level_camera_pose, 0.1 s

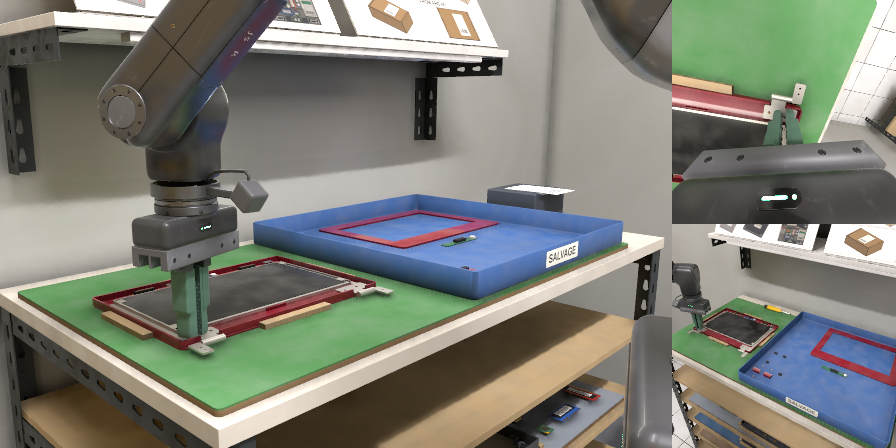R -153 236 646, 0 100 0, -48 0 -88, 6. Base. Camera 1064, 0 20 98, 100 0 0
R462559412500600500452500412006 B500500500

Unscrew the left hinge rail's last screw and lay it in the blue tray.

R462559412500600500453500412021
